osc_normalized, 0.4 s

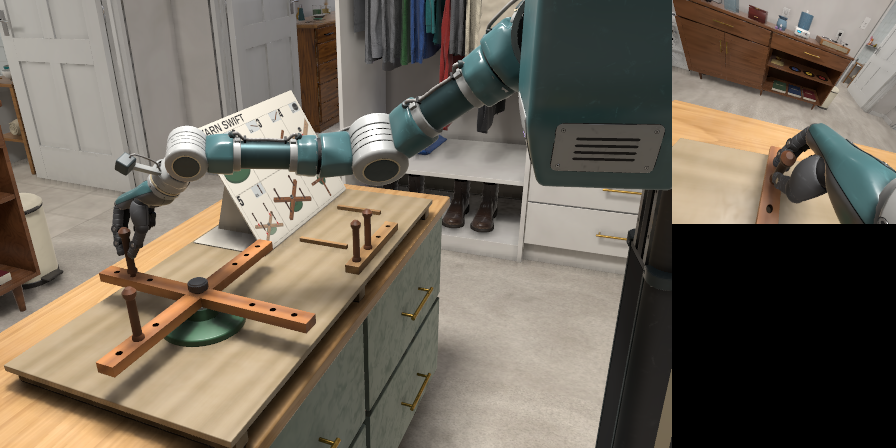R 762 -103 158, 17 27 -95, 89 -45 4, 6, tips 15 34 124, 24 54 125, 7 56 125, -10 40 58, -20 38 54. Base. Camera 169 756 619, 22 -89 -40, -98 -22 -4

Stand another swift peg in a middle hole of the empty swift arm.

[0.008, 0.023, -0.055, 0.000, 0.000, 0.000, 1.00, 0.000, 0.000, 0.000, 0.000, 0.000, 0.000, 0.000, 0.000, 0.000, 0.000, 0.000, 0.000, 0.000, 0.000, 0.000, 0.000, 0.000, 0.000]
